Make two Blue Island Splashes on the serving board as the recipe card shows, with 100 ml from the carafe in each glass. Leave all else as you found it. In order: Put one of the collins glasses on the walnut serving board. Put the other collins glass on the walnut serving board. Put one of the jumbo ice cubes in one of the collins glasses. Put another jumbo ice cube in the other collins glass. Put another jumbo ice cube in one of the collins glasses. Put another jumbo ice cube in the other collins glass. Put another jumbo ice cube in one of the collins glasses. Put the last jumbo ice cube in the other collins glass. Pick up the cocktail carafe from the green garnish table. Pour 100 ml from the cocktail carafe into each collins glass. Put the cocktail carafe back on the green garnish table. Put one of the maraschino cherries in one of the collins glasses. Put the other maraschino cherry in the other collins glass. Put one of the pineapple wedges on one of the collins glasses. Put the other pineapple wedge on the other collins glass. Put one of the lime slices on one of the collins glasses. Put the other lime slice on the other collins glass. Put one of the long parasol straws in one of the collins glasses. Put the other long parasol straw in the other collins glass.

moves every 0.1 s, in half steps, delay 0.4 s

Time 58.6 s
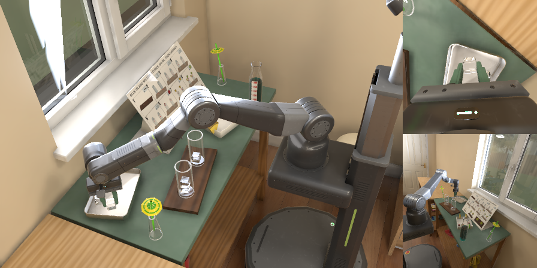C542 R405793487500600500403500476030e489699498

R578452559500514500500
R578454559500514500500
R578456559500514498500
R580456559500516498500
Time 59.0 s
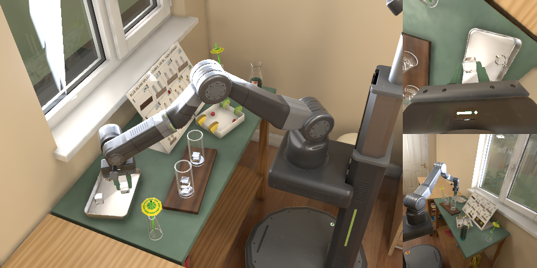C542 R419783497500600500401500485030e498681504

R580456559500516500500
R580454559500514500500
R580454559502514500500
R580458559502514498500
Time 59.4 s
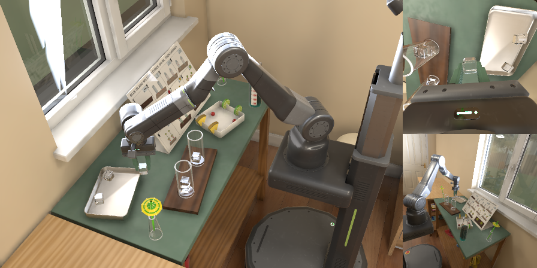C542 R433775509500600500400500494030e511665512

R580460559500514498500
R582468560500514500500
R584478562500516500500
R577490557500514498500
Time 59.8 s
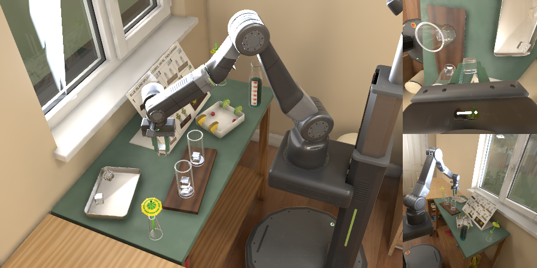C542 R453764523499600500400499507030e526652520

R568500548502510498500
R550508535502508500500
R529514520
R513518508500502498500
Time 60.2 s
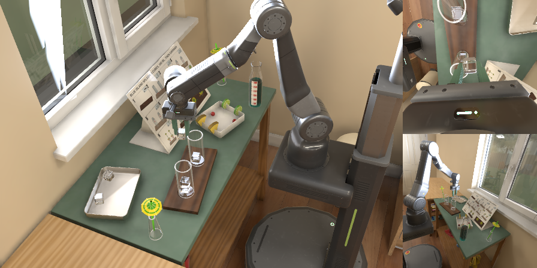C542 R468759535499600500401499517030e542644526

R505522503
R502524502
R502526500
R500522500500500502513
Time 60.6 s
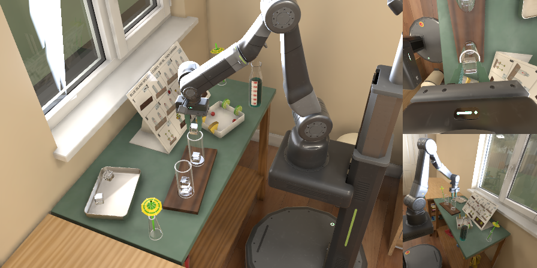C542 R480761543499600500403499523030e548641529

R500512500
R502504500500500500500
hold
hold
